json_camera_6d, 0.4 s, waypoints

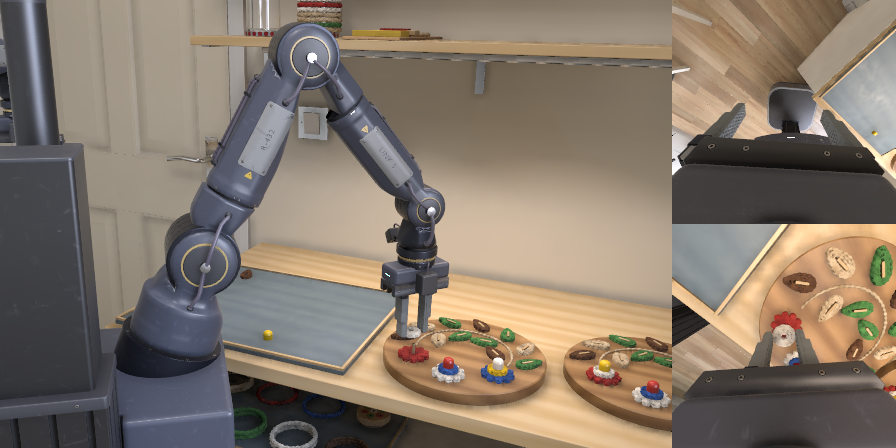R 134 181 1175, -2 96 28, 89 -11 45, 33. L -597 -89 1298, -2 96 28, 97 -5 22, 110. Base. Camera 582, 2 -96 -28
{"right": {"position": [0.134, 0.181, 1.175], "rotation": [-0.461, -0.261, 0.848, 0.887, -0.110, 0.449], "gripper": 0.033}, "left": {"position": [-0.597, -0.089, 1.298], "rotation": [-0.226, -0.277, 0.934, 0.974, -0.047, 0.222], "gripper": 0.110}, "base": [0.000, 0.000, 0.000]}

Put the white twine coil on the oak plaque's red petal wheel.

{"right": {"position": [0.140, 0.193, 1.176], "rotation": [-0.463, -0.260, 0.848, 0.886, -0.118, 0.448], "gripper": 0.025}, "left": {"position": [-0.598, -0.089, 1.298], "rotation": [-0.226, -0.278, 0.934, 0.974, -0.048, 0.222], "gripper": 0.110}, "base": [0.000, 0.000, 0.001]}
